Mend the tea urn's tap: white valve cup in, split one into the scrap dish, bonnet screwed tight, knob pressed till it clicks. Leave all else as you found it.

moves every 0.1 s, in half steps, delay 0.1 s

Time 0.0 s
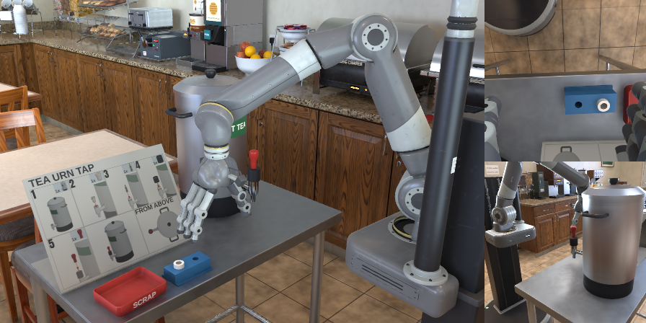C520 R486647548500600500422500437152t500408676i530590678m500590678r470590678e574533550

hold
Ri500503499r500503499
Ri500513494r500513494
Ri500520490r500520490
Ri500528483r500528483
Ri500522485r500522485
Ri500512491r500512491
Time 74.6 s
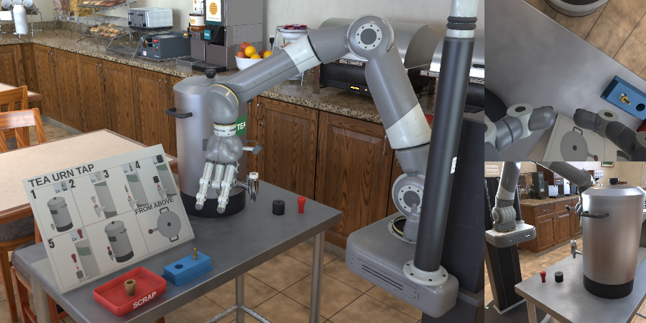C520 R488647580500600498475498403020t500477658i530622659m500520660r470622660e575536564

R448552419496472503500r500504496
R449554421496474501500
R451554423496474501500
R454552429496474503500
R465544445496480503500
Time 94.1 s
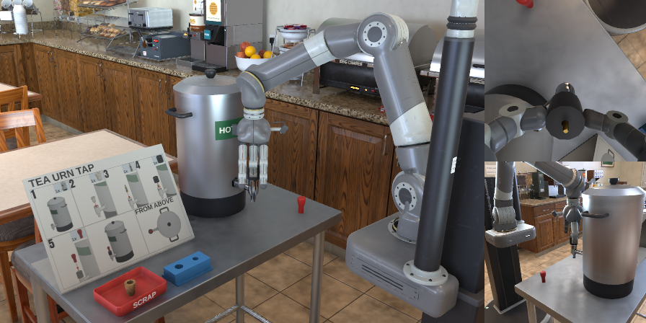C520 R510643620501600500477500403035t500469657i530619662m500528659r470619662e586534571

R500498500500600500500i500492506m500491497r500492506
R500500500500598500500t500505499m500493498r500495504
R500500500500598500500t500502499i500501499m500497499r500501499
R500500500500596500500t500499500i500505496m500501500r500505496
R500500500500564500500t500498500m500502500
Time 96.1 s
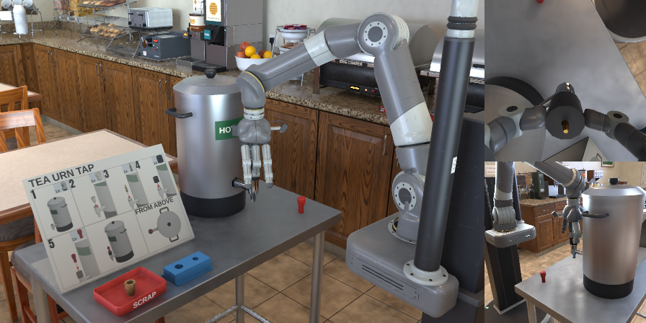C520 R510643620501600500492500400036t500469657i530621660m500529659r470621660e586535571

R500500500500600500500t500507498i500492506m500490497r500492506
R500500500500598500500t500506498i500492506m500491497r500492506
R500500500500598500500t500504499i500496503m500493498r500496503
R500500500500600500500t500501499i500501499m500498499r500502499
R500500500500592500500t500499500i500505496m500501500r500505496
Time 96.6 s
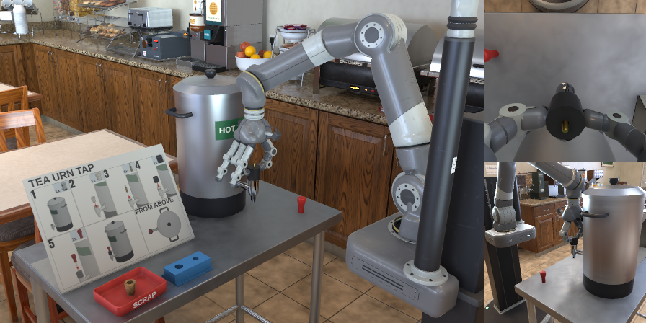C520 R510643620500600499414500449036t500469658i530610669m500529659r470611668e584534568

R500500500500556500500t500498500m500502500r500504497
R500500500500512500500t500496501i500503498m500503500
R500500500500460500500m500503500
R500500500500418500500t500497500
R502500502500402500500i500503497m500502500r500504497
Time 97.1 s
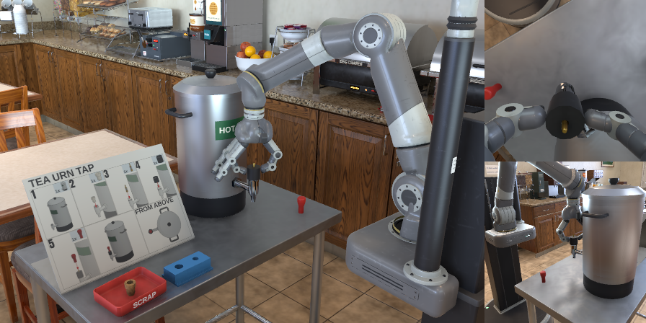C520 R510643620500600500408500461043t500466658i530616665m500532660r470616665e584534568

R502500502500400500500i500506495r500506495
R500500500500402500500t500499500i500507494r500507494
R500500500500402500500i500507494m500499500r500506495
R500500500500400500500t500503500m500495500
R500500500500402500500
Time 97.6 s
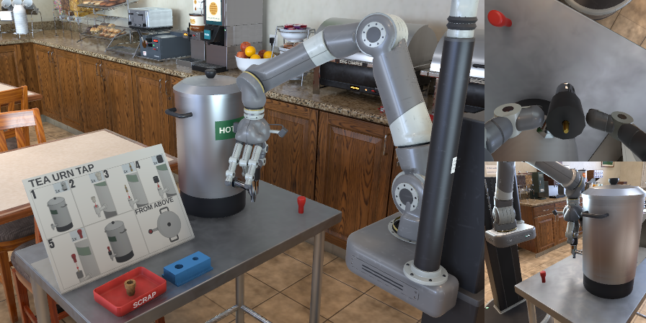C520 R510643620500600500480500402046t500464658i530623658m500533660r470624658e587535571

R500500500500428500500m500495500
R500500500500470500500t500502500m500499500
R500500500500520500500t500504499i500496503m500495498r500497502
R500500500500568500500t500507498i500493506m500490496r500494505
R500500500500594500500t500508497i500492506m500489495r500492506
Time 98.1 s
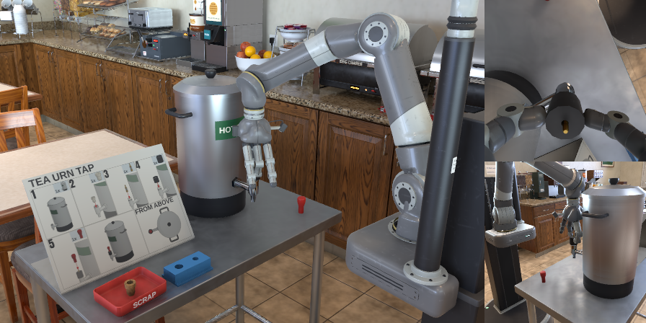C520 R510643620501600500507500400038t500468658i530622659m500529660r470623659e587535572

R500500500500600500500t500508498i500492506m500488496r500492506
R500500500500600500500t500507498i500492506m500490497r500492506
R500500500500600500500t500506498i500492505m500491497r500492505
R500500500500598500500t500504499i500497502m500494498r500497502
R500500500500598500500t500501500i500503498m500499500r500503498
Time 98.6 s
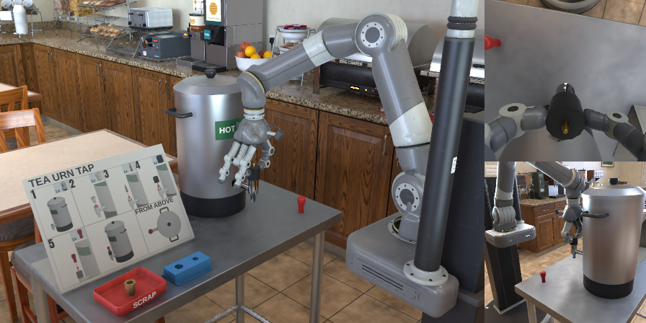C520 R510643620500600500423500437036t500469658i530610668m500529659r470611667e584534569

R500500502500586500500t500499500i500506496m500501500r500506496
R500500502500550500500t500497500m500502500
Rt500496500m500503500
Rt500496500
Rm500502500
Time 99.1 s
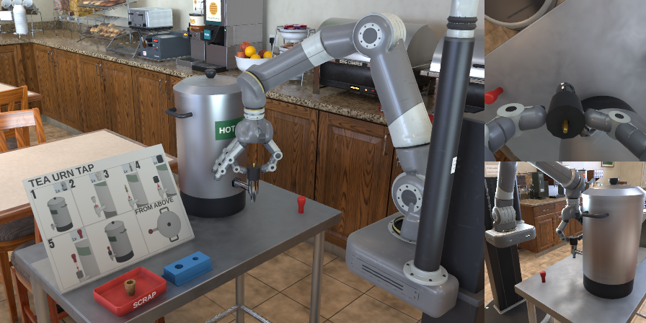C520 R510643620500600500402500482042t500466658i530615664m500532660r470616664e584534567

Ri500503498m500502500r500503498
Ri500506495r500506496
R500500500500488500500t500499500i500507494r500507495
R500500500500450500500i500506495r500505496
R500500500500414500500i500504497
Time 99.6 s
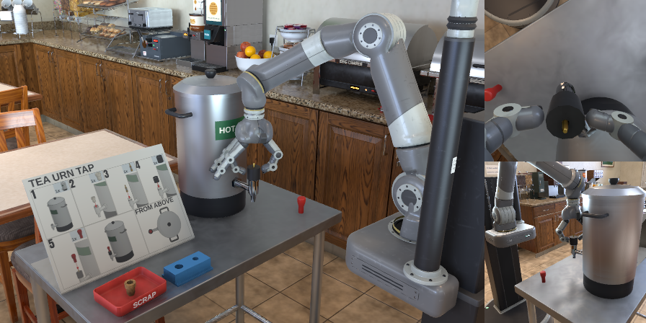C520 R510643620500600500406500465047t500464658i530622659m500534660r470623659e584534568

R500500500500402500500r500502498
R500500500500402500500i500501499
R500500500500402500500
R500500500500400500500t500502500m500497500
R500500500500400500500t500504500m500495500
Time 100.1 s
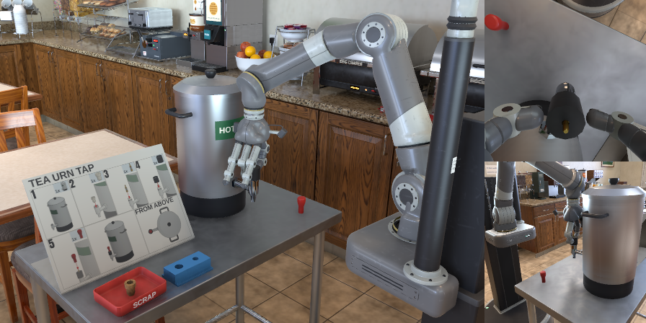C520 R510643620500600500474500403047t500464658i530624657m500534660r470623659e586534571

R500500500500404500500m500495500
R502500500500436500500t500504500m500496500
R502500500500478500500i500500501m500498499r500502498
R500500500500532500500t500505498i500496504m500494497r500499501
R500500500500576500500t500507497i500493506m500489495r500495504
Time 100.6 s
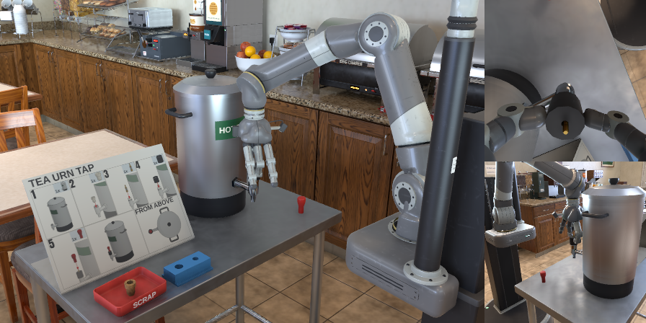C520 R510643620500600500511500401038t500468658i530624657m500529660r470622660e587535572

R500500500500596500500i500493506r500492507
R500498500500600500500t500507498i500492506m500489496r500491507
R500498500500600500500i500492506r500492506
R500498500500600500500t500506498i500492506m500490497r500492505
R500498500500598500500t500503499i500499501m500495499r500498501
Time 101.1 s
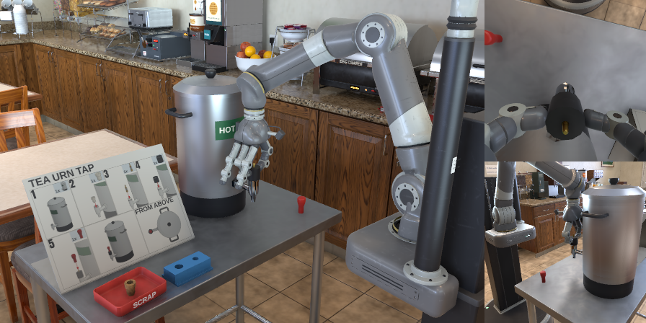C520 R510643620500600500426500433036t500469657i530612667m500529659r470610669e585534569

R500500500500598500500t500499500i500505496m500499500r500505497
R500500500500580500500t500498500m500501500
R500500502500540500500t500497500i500504497m500502499
R500500502500490500500t500496500m500504499
R500500500500442500500
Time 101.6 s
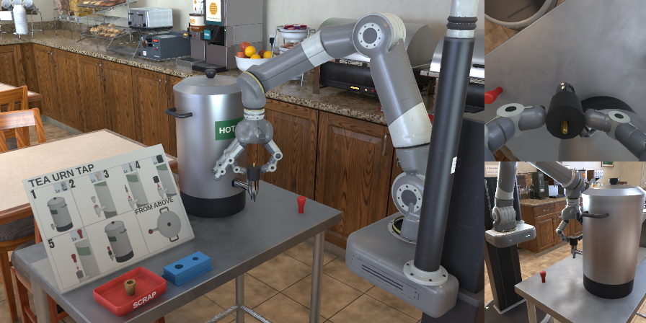C520 R510643620500600500403500476042t500466658i530617663m500531659r470615666e584534568

R500500500500410500500i500501499r500501499
R500500500500400500500i500504497m500501501r500505496
R500500500500400500500t500499500i500505495m500501501r500508494
R500500500500402500500i500505496r500508494
R502500500500402500500t500504500i500503497m500495500r500506495
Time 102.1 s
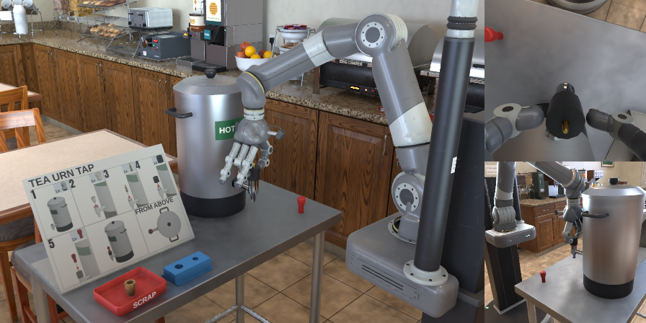C520 R510643620500600500460500409047t500464658i530620661m500534660r470621660e586534571

R502500500500402500500
R500500500500408500500m500495500
R500500500500444500500m500499500
R500500500500488500500t500504499i500501499m500494498r500498502
R500500500500540500500t500507498i500497502m500489496r500494505
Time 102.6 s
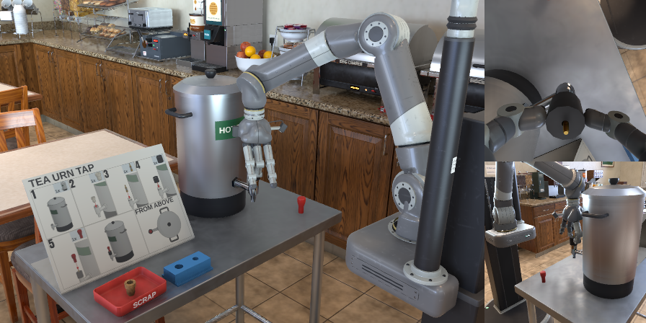C520 R510643620500600500520500402039t500468658i530621660m500530660r470624657e588535573

R500500500500582500500t500508497i500493505m500488495r500492507
R500500500500598500500t500508497i500493506m500488495r500492506
R500500500500600498500t500507498i500495503m500490496r500492506
R500498500500600500500i500498501r500492506
R500500500500600500500t500505498i500498501m500492497r500493505
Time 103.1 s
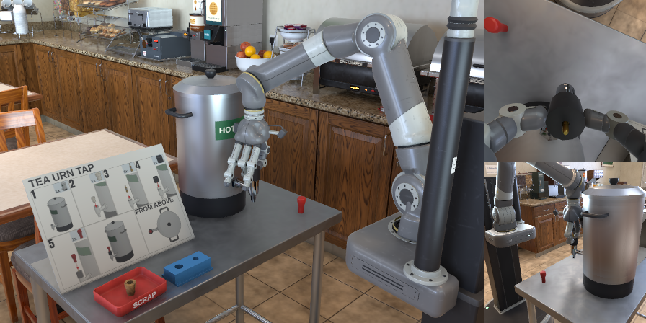C520 R510643620501600500437500422036t500469657i530609669m500529660r470613667e585534570

R500500500500598500500t500502499i500501500m500496499r500499501
R500500500500598500500t500499500m500499500r500504497
R500500500500572500500t500498500m500501500
R500500500500532500500t500497500m500503500
R500500502500480500500t500496500m500504499
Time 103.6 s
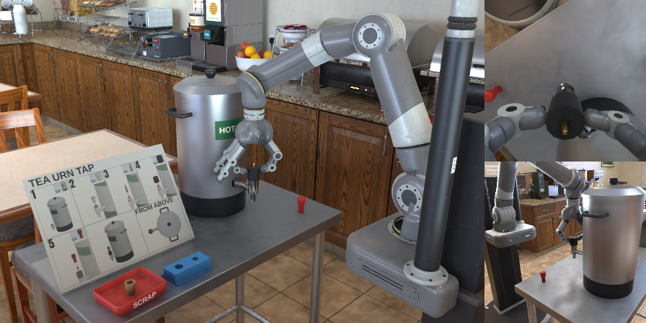C520 R510643620500600500402500482040t500467657i530610669m500531660r470614666e583534567

R500500500500432500500
R500500500500406500500i500504497m500502500r500503497
R500500500500400500500i500508494r500506495
R500500500500400500500i500511491r500508494
R500500500500400500500r500507494
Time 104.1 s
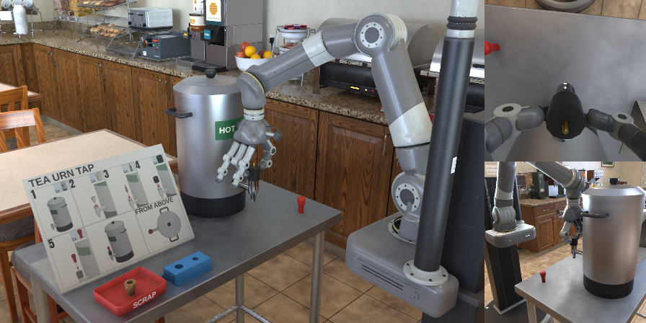C520 R510643620500600500446500416046t500464657i530617663m500534660r470620661e585534570

R500500500500402500500t500504500i500507493m500495500r500505496
R500500500500402500500
R500500500500414500500
R500500500500452500500m500499500
R500500500500498500500t500504499i500504497m500495498r500498502
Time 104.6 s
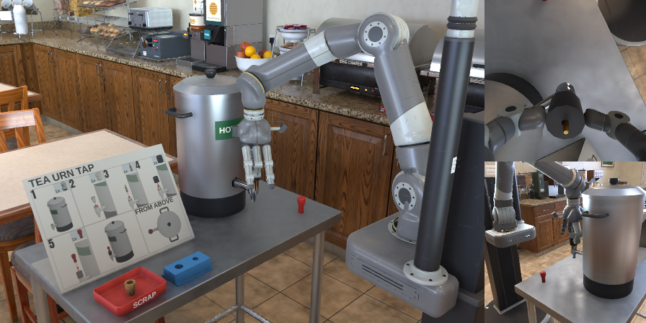C520 R510643620500600500522500402040t500467658i530619662m500530660r470625657e587535573

R500500500500550500500t500507498i500499500m500489496r500494505
R500500500500586500500t500509497i500495504m500487495r500491508
R500500500500600500500i500492506r500492507
R500500500500600500500i500492506r500492506
R500500500500598500500t500507498i500492506m500490496r500492506
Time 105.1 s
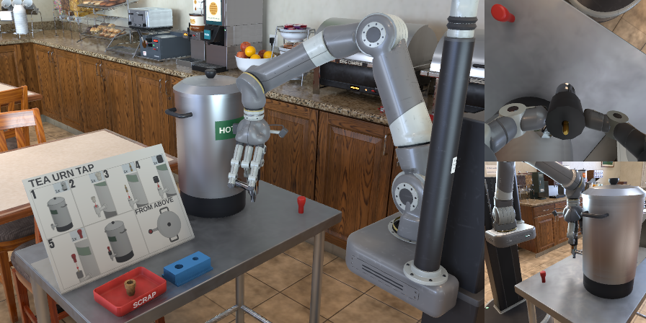C520 R510643620501600500450500413036t500469657i530613666m500529659r470615666e585534570

R500498500500598500500t500505498m500492497r500496503
R500498500500600500500t500502499i500501500m500497499r500504497
R500500500500598500500t500499500i500504497m500501500r500507495
R500500500500564500500t500498500m500502500
Rt500497500m500503500
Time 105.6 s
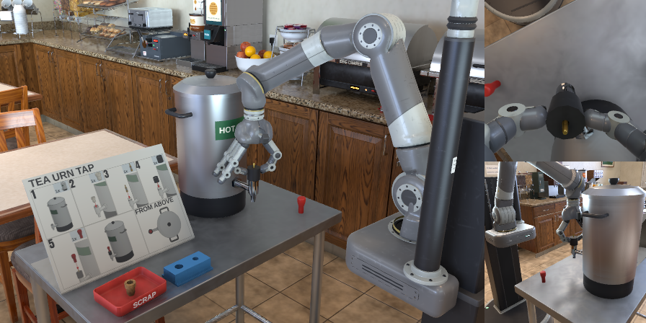C520 R510643620500600500402500480039t500468658i530611668m500531660r470614666e583534568

R500500500500470500500t500496501m500503500
R500500500500424500500
R502500500500404500500t500498500i500506495r500503498
R500500500500400500500i500509493m500501500r500506495
R500500500500402500500t500499499i500507494r500506495
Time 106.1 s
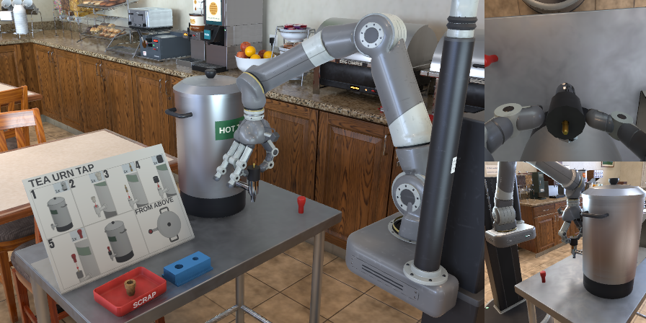C520 R510643620500600500434500425046t500464658i530612667m500533660r470617664e585534570

R500500500500402500500t500499500i500507494m500501500
R500500500500400500500t500503500i500510491m500495500r500505495
R500500500500402500500t500504500i500511491m500495500
R500500500500422500500
R500500500500460500500t500502500m500499500
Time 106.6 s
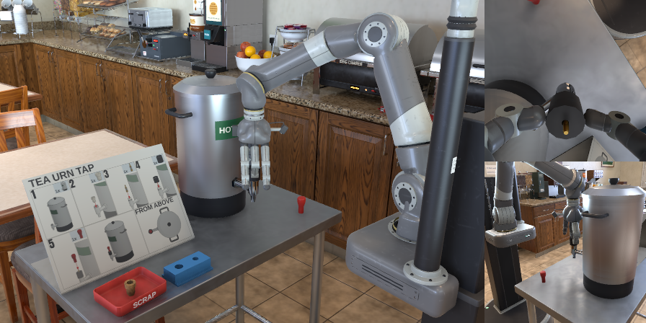C520 R510643620500600500517500402040t500467658i530622660m500530660r470620661e587535572

Rt500504499i500501499m500495498r500503497
Rt500507498i500496504m500490496r500499500
Rt500508497i500491507m500487495r500496504
R500500500500520500500i500492507r500494504
R500500500500560500500t500507498i500491507r500495504
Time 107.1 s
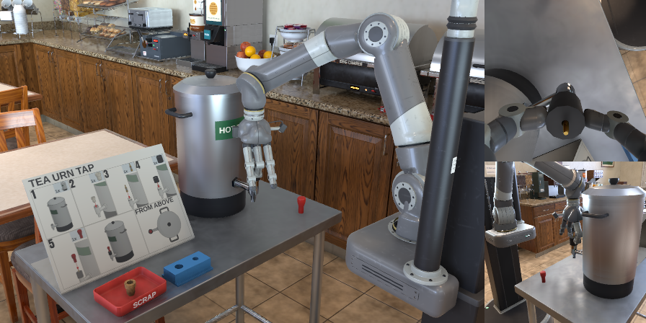C520 R510643620500600501516500401036t500469657i530614666m500529659r470614666e587535572

R500500500500590500500i500496503m500490496r500493505
R500500500500598500500t500506498i500497502m500490497r500492505
R500500500500600500500t500505498i500497502m500492497r500495503
R500500500500600500500r500497502
R500500500500598500500t500503499m500494498r500499501
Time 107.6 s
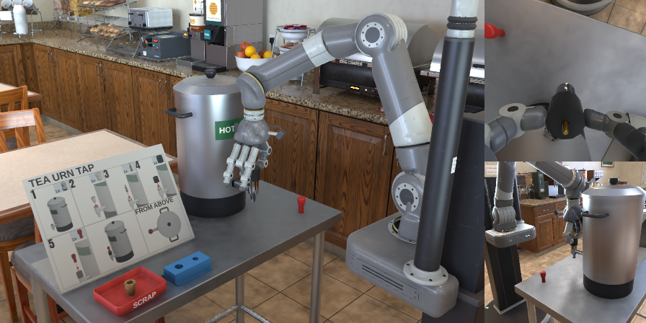C520 R510643620501600500431500427036t500469657i530608670m500529659r470606671e585534569

R500500500500598500500t500501500i500501500m500498500r500499500
R500500500500592500500t500499500m500501500r500501500
R500500500500556500500t500498500m500502500
R500500500500512500500t500496500m500503500
R500500500500460500500t500496501m500504500
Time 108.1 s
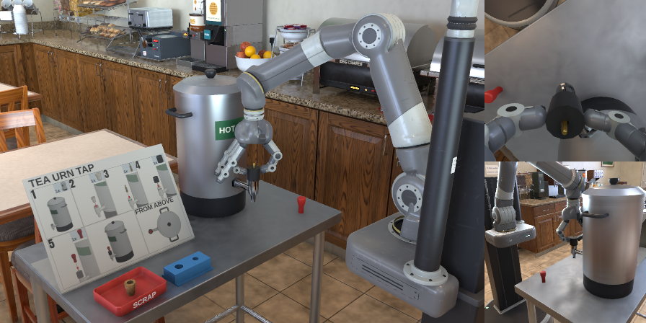C520 R510643620501600500402500480041t500467658i530608670m500531660r470607671e583534568

R500500500500420500500t500497500m500503500
R502500502500402500500t500498500i500507495r500508494
R502500500500400500500i500510492r500509493
R500500500500400500500i500508494r500510493
R500500500500400500500t500501500i500512490m500498500r500513490
